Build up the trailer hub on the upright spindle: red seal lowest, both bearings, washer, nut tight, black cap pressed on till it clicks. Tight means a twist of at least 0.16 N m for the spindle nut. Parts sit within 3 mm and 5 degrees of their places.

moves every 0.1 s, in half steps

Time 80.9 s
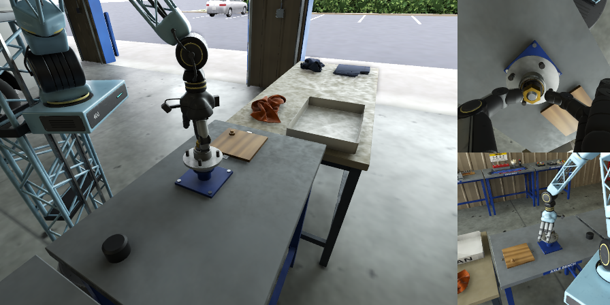C533 R476594417500600500463500593038t500468657i530623659m500530660r470621660e400437416

R498500498500394500500
R498500500500396500500t500501500i500502498m500498500r500503497
R500502500500404500500t500505500m500495500
R500500500500420500500t500500501m500492500
R500502500500450500500m500490500r500504496
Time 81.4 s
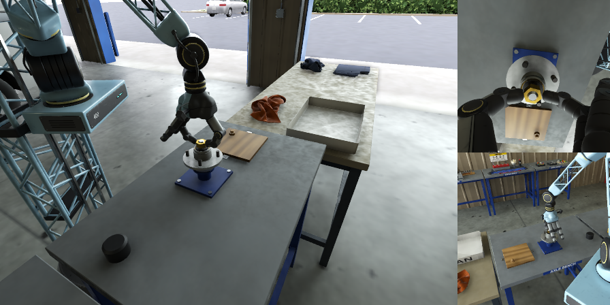C533 R476594417501600500407500537031t500470658i530622659m500524660r470620661e397440406

Rt500501500i500502498m500498499r500504496
R500502500500496500500t500508497i500499500m500491495r500502498
R500502500500504500500t500515494i500497503m500482489r500499501
R500502500500528500500t500519490i500494505m500474483r500495504
R500500500500558500500t500514493i500493505m500479488r500493505
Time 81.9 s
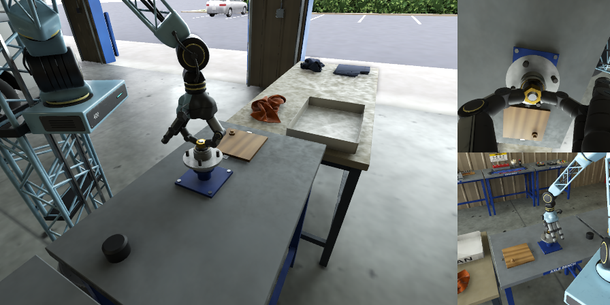C533 R476594417500600500410500544025t500473657i530617664m500521659r470616664e397441405

R500500500500584500500t500512495i500491507m500482491r500491507
R500500500500600500500t500513495m500481491r500492505
R500500502500608500500t500515493i500493505m500478488r500492505
R500500502500610500500t500516492i500496502m500475486r500495503
R498500500500608500500t500518491i500499501m500473484r500494503
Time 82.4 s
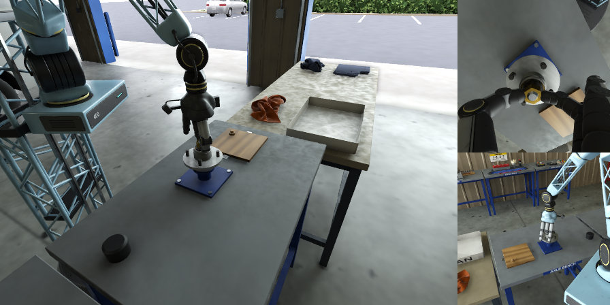C533 R477594417500600500476500597025t500473657i530606672m500521659r470605671e401437416

R498500500500606500500r500495503
R498500500500606500500r500495502
R498500502500606500500r500495502
R498500502500606500500
R498500502500606500500r500495502
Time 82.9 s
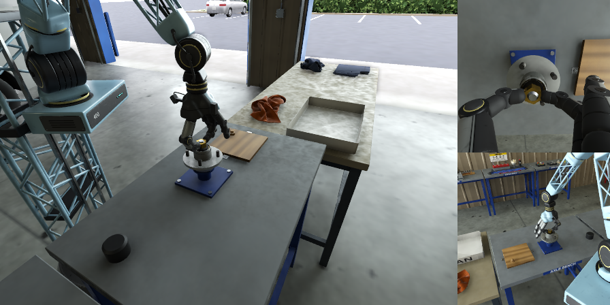C533 R477594417500600501563500578025t500474657i530606672m500522659r470598675e404435426

R498500502500608500500
R498500502498606500500
R498500502498606500500
R498500504500606500500
R498500504500606500500
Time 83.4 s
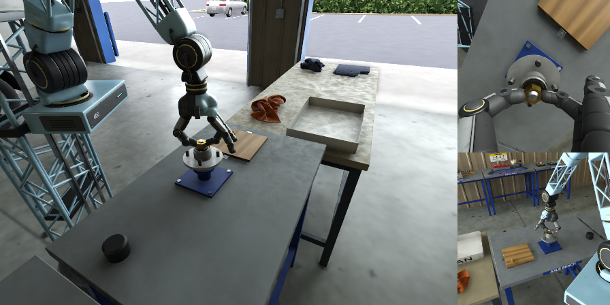C533 R477594416500600501600500497024t500474657i530606671m500522659r470595676e407434435

R498500504500606500500
R500500504500606500500
R500500504500606500500
R500500504500606502500
R500500504500606502500
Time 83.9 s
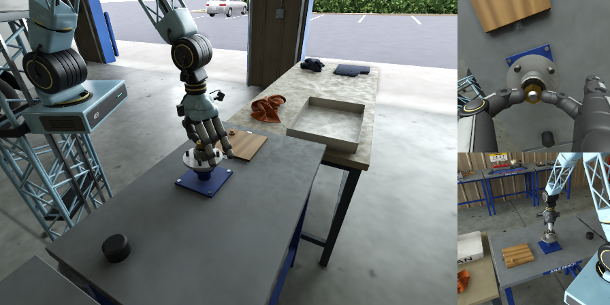C533 R476594416500600500558500419024t500474658i530606671m500522659r470595676e410434444

R500500504500606500500
R500500504500606500500e511504531
R502500504500606500500
R502500502500606502500
R502500502500606500500
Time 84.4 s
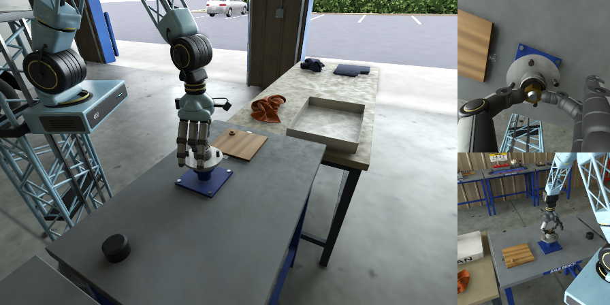C533 R476594416500600500471500404024t500474658i530606671m500522659r470595676e413435452

R502500502500606500500
R502500502500608500500
R502500502500608502500
R502500502500606500500
R502500502500606500500
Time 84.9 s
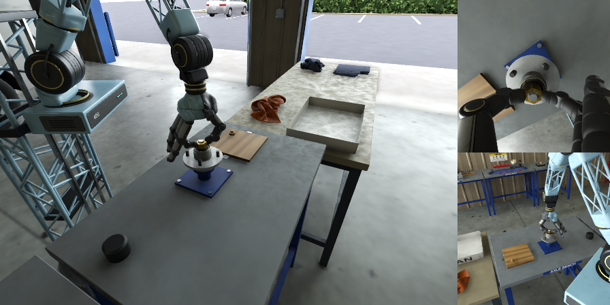C533 R476594416500600500406500466024t500474658i530606671m500522659r470595676e417437462

R502500502502606500500
R502500502502596500500
R502500500500582500500
R502500500498554500500
hold
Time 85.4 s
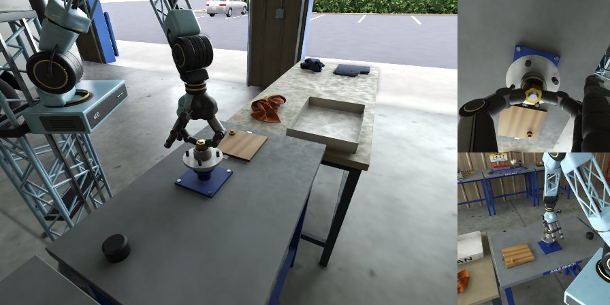C533 R476595416500600500406500533024t500474658i530606671m500522659r470595676e421440472

R500500500500504500500
Rt500516491
Rt500515493i500501499m500475486r500499501
Rt500509496m500485493r500499500
Rt500501499i500501500m500497499r500500499
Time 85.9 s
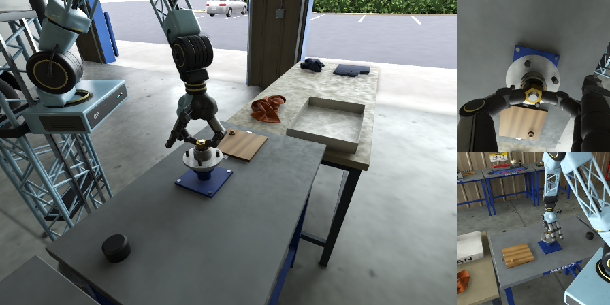C533 R476594416500600500406500533024t500474658i530603673m500522660r470594677e422440472

R500498500t500499500i500502499m500500501r500501500
Rm500501500r500501500
R500498500500488500500t500499500
R500498500500462500500m500500499
R500498500500434500500t500496499m500503499
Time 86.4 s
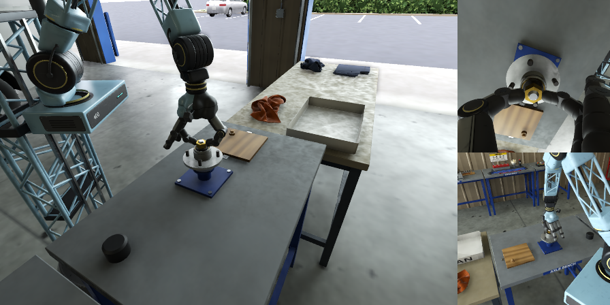C533 R476594416500600500402500517028t500472658i530606671m500524660r470595676e421439471

R498498498500410498500t500494500i500508494m500506499r500513493
R500500498500398498500t500494500i500512491m500507500r500517491e477484449
R500500498500394500500t500498500i500510493m500504500r500517490
R500498500500396500500i500511491m500501501r500516489
R500498502500396500500i500508493r500514489
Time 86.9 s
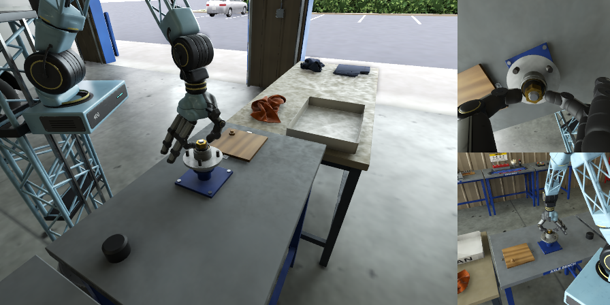C533 R476594416500600500418500442039t500467657i530617663m500530660r470613666e416436460

R500500500500394500500i500507494
R500500498500394500500t500501501r500506495
R500500500500394500500
R500500500500396500500r500502499
R500500500502396500500
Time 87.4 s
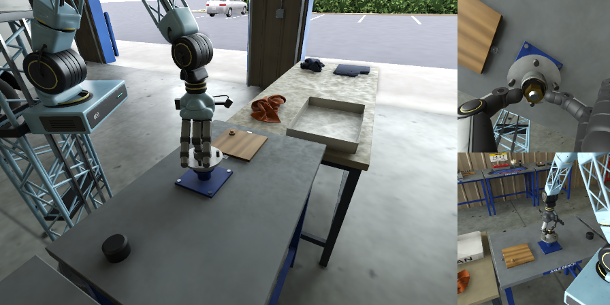C533 R476594416500600499506499400038t500468658i530625657m500530660r470625657e413434451

R502500500502394500500
R500498500500394500500
R500498500500394500500
R500500500500396500500r500502498
R500500500502396500500
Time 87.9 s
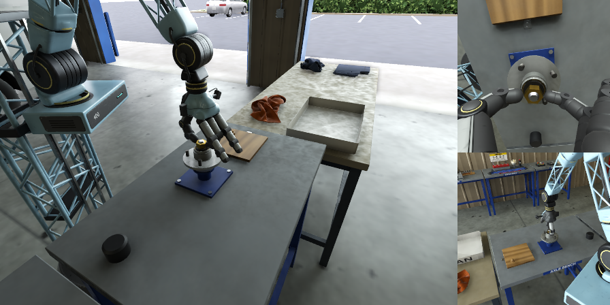C533 R477594416500600500583500444038t500468658i530625657m500530660r470623659e410434443

R500500500500394500500
R500500500500394500500e486500458
R500500502500394500500r500503497
R498500500502396500500
R498500500502396500500
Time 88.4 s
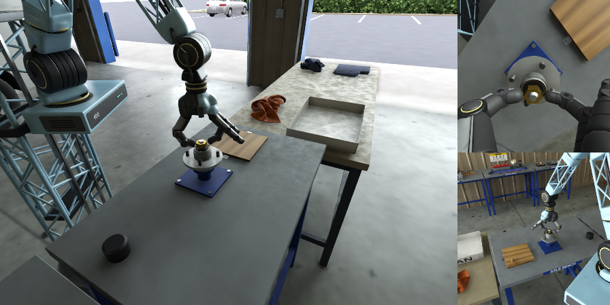C533 R477594417500600500597500524038t500468658i530625657m500530660r470623659e406434433

R500500500500396500500
R500500500500394500500
R498500502500394500500
R498500502500394500500
R498502500500394500500
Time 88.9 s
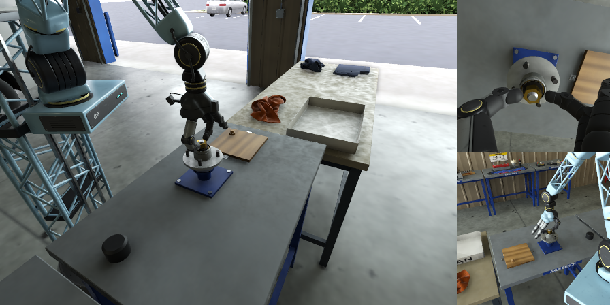C533 R476594417500600500531500595038t500468658i530625657m500530660r470622659e403435425

R500502500500396500500
R500500500500396500500
R500500500500394500500
R498500500500394502500
R498502500500396502500
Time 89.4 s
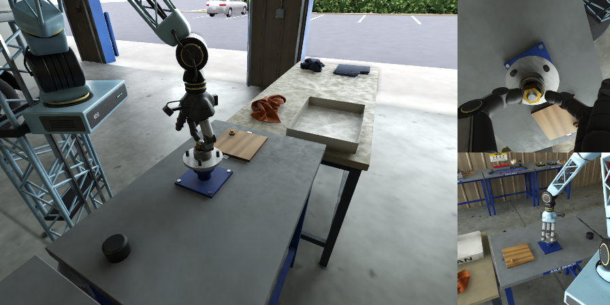C533 R476594417500600500443500582038t500468658i530625657m500530660r470622659e400437415

R500500500500398500500t500502500m500498500r500502498e483518448
R498500500500408500500m500494500
R498500498500424500500t500501500m500491500
R500502500502456500500m500489500
Rt500503499m500497498
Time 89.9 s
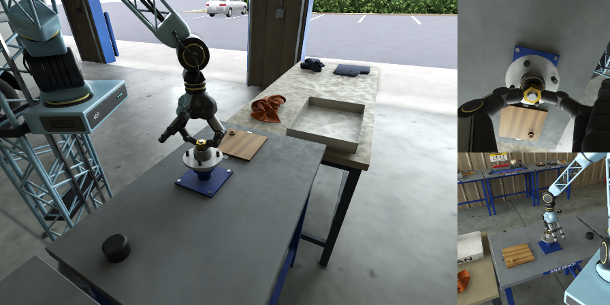C533 R476594417500600500406500534029t500470658i530625657m500522660r470621660e397441404

R500502500500498500500t500510496i500497503m500489493r500499500
R502502500500508500500t500516493i500493506m500480487r500497503
R502502502500534500500t500519491i500491507m500474484r500494505
R500500502500564500500t500515493i500490508m500477487r500493505
R500500502500588500500t500516492i500493505m500475485r500493505
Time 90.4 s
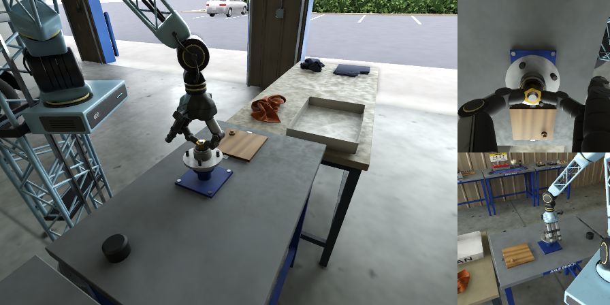C533 R476595417500600500415500552024t500473657i530613667m500521659r470615665e398440407

R500500502500602500500i500496503r500494504
R500500502500610500500r500493504
R500500502498610500500r500493504
R498500500500608500500r500493504
R498500500500606500500i500499500r500493504
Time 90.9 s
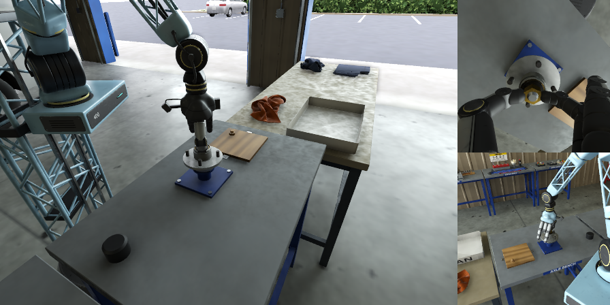C533 R477595417500600501498499600024t500474657i530609670m500521659r470604672e402437418

R498500502500606500500
R498500502500606500500r500495502
R498500502500608500500i500496502
R498500502500608500500i500494504r500497501
R498500502500606500500i500493504r500496502
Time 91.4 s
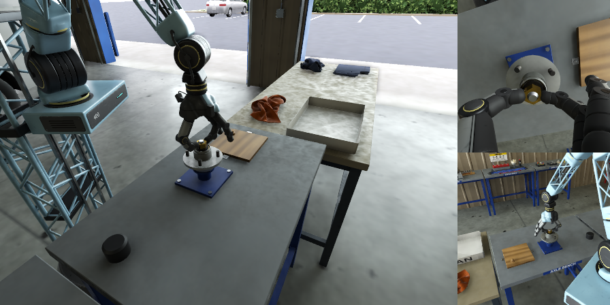C533 R477595416501600501578499562024t500474657i530603673m500521659r470598675e405435428

R498500502500606500500
R498498502500606502500i500499500
R498498504500608502500i500499500r500499500
R498500504500608500500i500498501
R498500504498606500500
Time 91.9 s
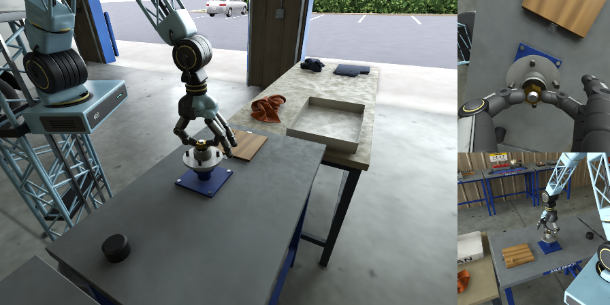C533 R477595416501600501597500475024t500474657i530599675m500521659r470594676e408434437

R498498504500606500500i500497501
R498498504500606502500
R500498504500608502500
R500500504500606502500i500498501
R500500504500606500500
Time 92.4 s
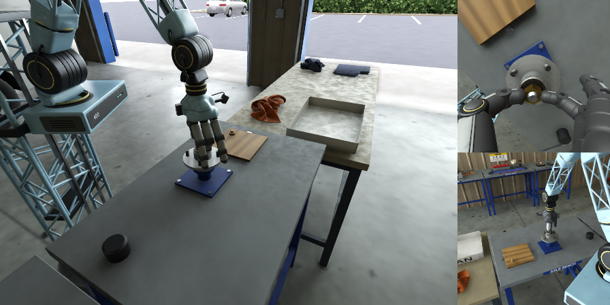C533 R476595416500600500539500408024t500474657i530596676m500522659r470594676e412434446

R500500504500606500500
R500500504500608500500
R500500504500608500500
R500500504500606500500
R502500504500606502500
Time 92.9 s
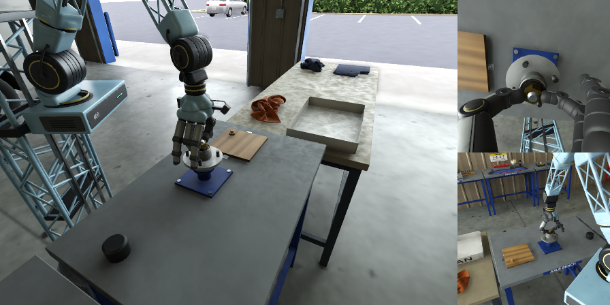C533 R476595416500600500450500413024t500474657i530595677m500522659r470594676e415435455

R502500504502606500500
R502500504502606500500
R502498502500606500500
R502500502500608500500
R502500502500606500500e514510540
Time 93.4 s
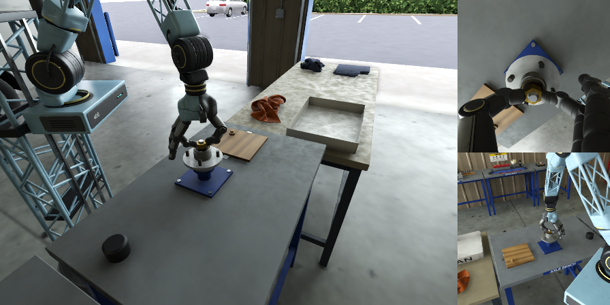C533 R476595416500600500401500488024t500474657i530595677m500522659r470594676e419438466

R502500502500596500500
R502500502500578500500
R502498502500548500500
hold
hold
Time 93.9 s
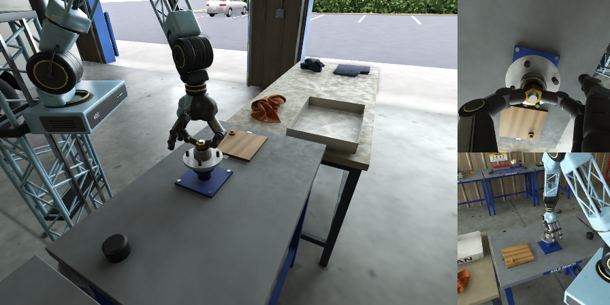C533 R476595416500600500406500534024t500474657i530595677m500522659r470594676e422440472

hold
Rt500508496m500486494
Rt500501500m500499500
R500496502t500499500m500500501
R500496500500494500500m500501500
R500498500500470500500t500499499
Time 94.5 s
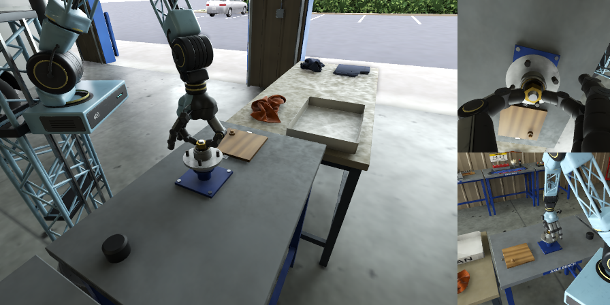C533 R476595416500600500405500531028t500472658i530595677m500524660r470594676e421440472

R500498498500442500500t500499499m500501499
R500498498500416498500t500495500i500502499m500504499r500502499
R500498498500402498500t500494500i500516491m500506499r500515492
R498500500500394500500t500495501i500520488m500506500r500520489
R500500500500392500500t500499501i500520487
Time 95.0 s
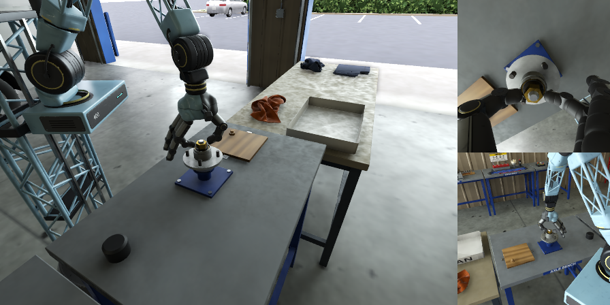C533 R476594416500600500407500464038t500468657i530606670m500529659r470606670e418437463

R500500500500392500500i500515489m500501501r500515490
R500500498500394498500i500510492r500512491
R500500498500394498500i500507495r500509492
R500498500500394500500i500505497r500505495
R500498500500394500500i500503498
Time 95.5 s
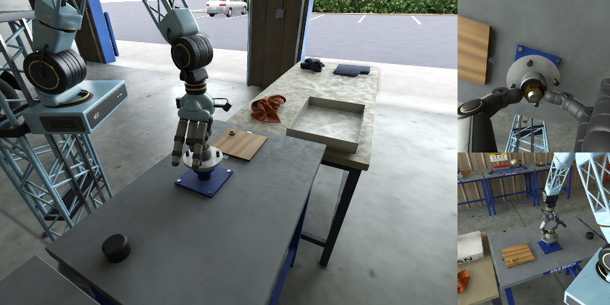C533 R476594416500600500483500401038t500468658i530624657m500530660r470623658e414435454

R500500502500394500500i500501499
R500500500500392500500
R500500500500392500500r500501500
R502500500500394500500i500503497
R500500500500394500500
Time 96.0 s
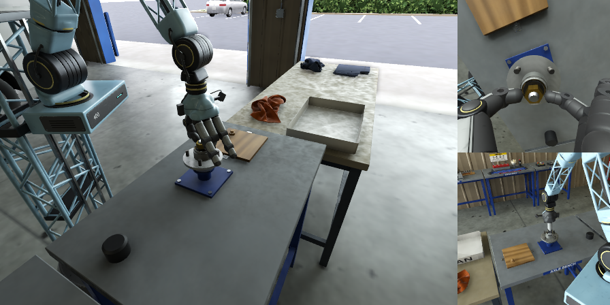C533 R477595416500600500569500428038t500468658i530622659m500530660r470626656e411434445

R500500500502394500500e486498456
R500498500502394500500
R500500500500394500500
R500500502500394500500
R500500502500394500500
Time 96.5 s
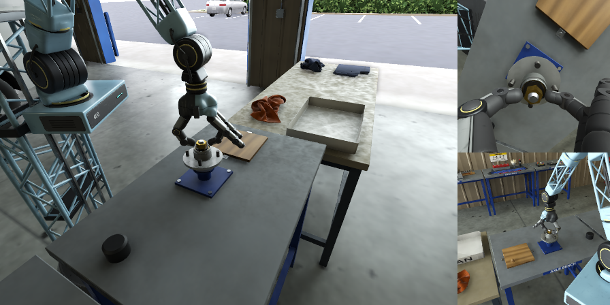C533 R477594417500600500599500512038t500468658i530622659m500530660r470625657e408434436

R500500500500394500500
R498500500500392500500
R498500502500392500500
R498500500500394500500
R500502500500394500500
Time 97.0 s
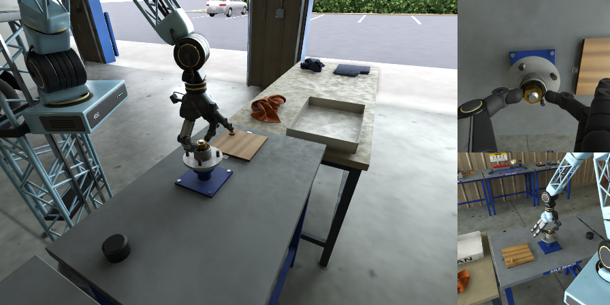C533 R477594417501600500549500587038t500468658i530622659m500530660r470625657e404435427

R500500500500394502500t500501500i500502498
R498500502500402502500t500504500m500496500
R498500500500416500500t500501500m500492500e486508460
R500502500502446500500m500489500
R500502500502476500500m500496500
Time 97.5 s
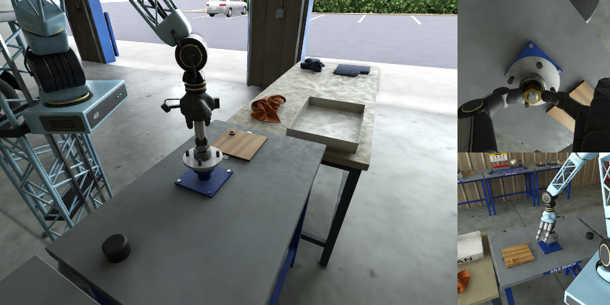C533 R476595417500600500482500598029t500470658i530621660m500522660r470625657e401436418

Rt500507497i500501499m500493496r500498502
R500502500t500514495i500498501m500484491r500495504
R500502500500520500500t500520491i500495504m500475485r500491507
R500500500500548500500i500493505r500492507
R500500502498578500500t500519491i500495504m500474485r500492506
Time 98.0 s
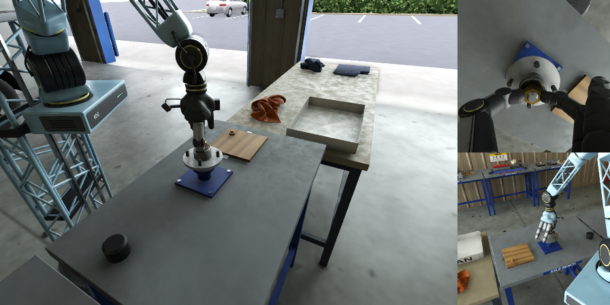C533 R477595417500600501502499600024t500474657i530611668m500521658r470617664e402436419

R500500500498598500500i500496503r500492506
R500500500500608500500r500492505
R500500502500610500500i500499501m500473485r500492505
R500500502500610500500r500492505
R500500502498610500500r500492505
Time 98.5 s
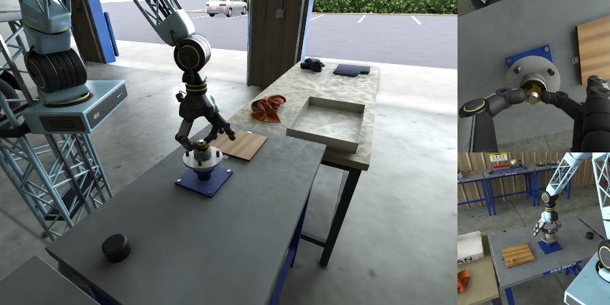C533 R477595417500600501581499559024t500474657i530608670m500521659r470605672e405435428

R498500502500612500500
R498500502500612500500
R498500502500610502500
R498500502500610502500
R500502502500610502500
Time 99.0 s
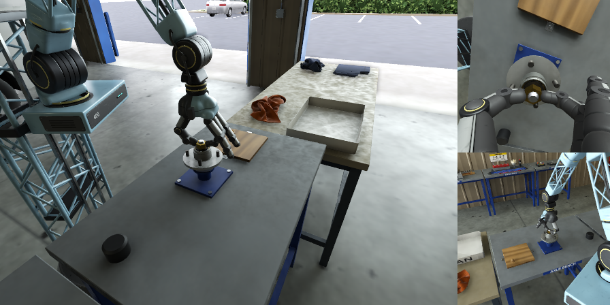C533 R477595416501600501595500468024t500475658i530608670m500522659r470600674e409434438

R498502502500610500500
R498500502500610502500
R498500502500612502500
R498502502500612502500
R498502502500610500500
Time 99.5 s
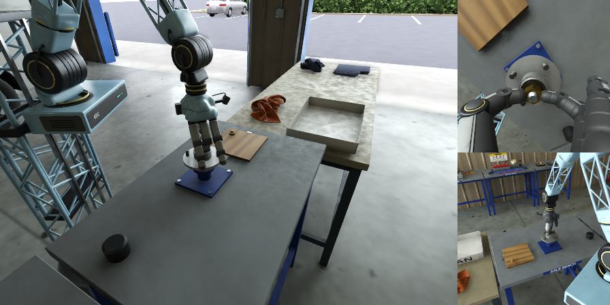C533 R477595416500600500529500404024t500475658i530608670m500522659r470600674e412434447

R498502502500610500500
R498502502502610500500
R498502502502610500500
R500502502502608500500
R500502504500586502500
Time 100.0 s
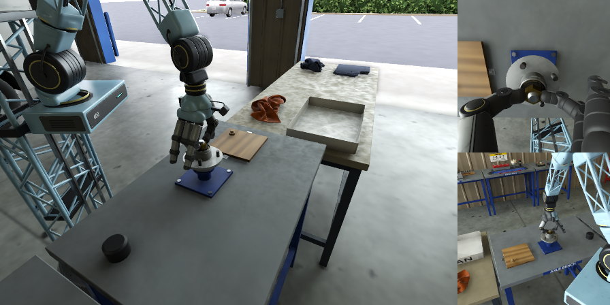C533 R476595416500600500441500419024t500475658i530608670m500522659r470600674e416436457

R500500504500560500500
R500502504502542500500
R500502502502536500500
R500502502502526500500
hold
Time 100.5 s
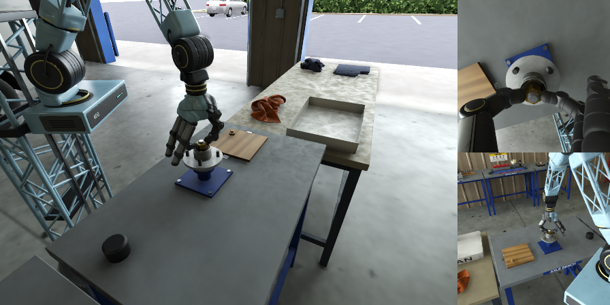C533 R476595416500600500420500440024t500475658i530608670m500522660r470600674e418437461

hold
R500500502t500514492m500477487
Rt500506497m500490496
R500498502t500499500m500499500
Rm500500501
R500498502t500499500m500501500
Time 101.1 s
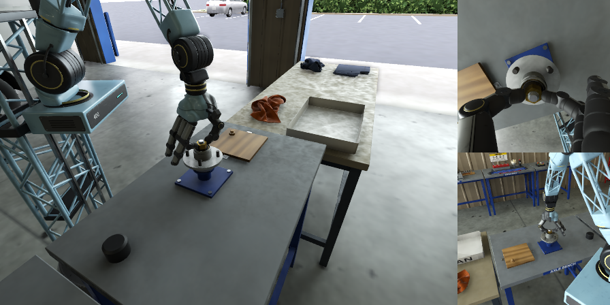C533 R476595416500600500420500440027t500473658i530608670m500523661r470600674e417436461

R500496502t500499500
R500486502t500497499m500502499
R498472500t500498500m500500499
R496452496t500495500i500503498m500504499r500504497
R493438487t500493500i500509493m500507500r500514491
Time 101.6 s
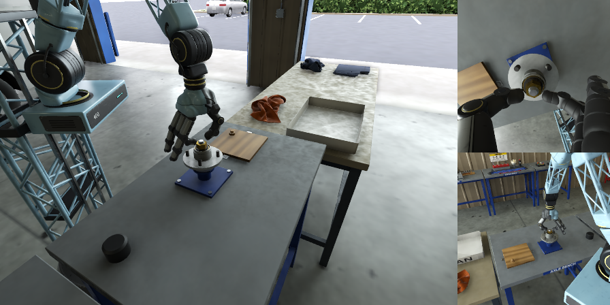C533 R476590416500600500419500441031t500471658i530609670m500525660r470600674e413434462

R479442470t500491503i500512490m500510502r500515490
R465460448t500489508m500511507r500516489
R447488424t500489512m500511511r500513490
R441508410t500489515i500506495m500508513
R435524407500498500500t500493510i500505496m500507510r500506495
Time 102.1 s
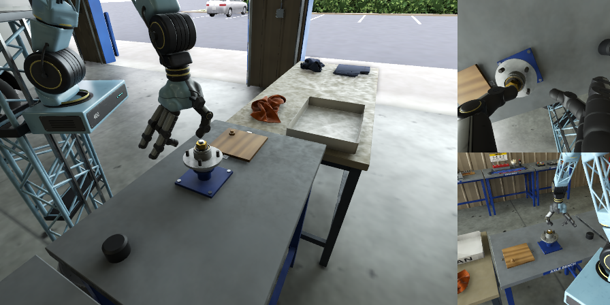C533 R467582402500600501419501441062t500456669i530615665m500542671r470621660e406430456

R435532407m500504506
R435540409t500497502i500505496
R437542409t500501500i500505496r500501499
R439546411498498502500t500501499i500505496
R439546411i500505496
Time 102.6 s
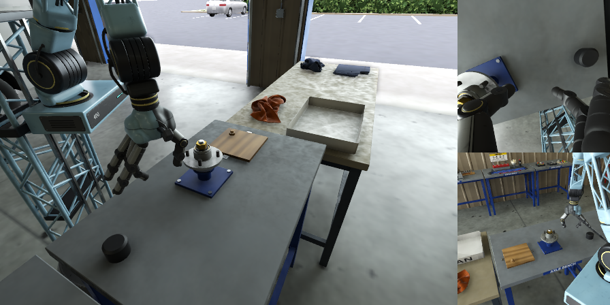C533 R451592379500600501420501440071t500451675i530620661m500546677r470624657e410434442

R439548411498498500500i500505495
R439548411
R439548411i500504496
R440548414e505530414
R444544420e498530419
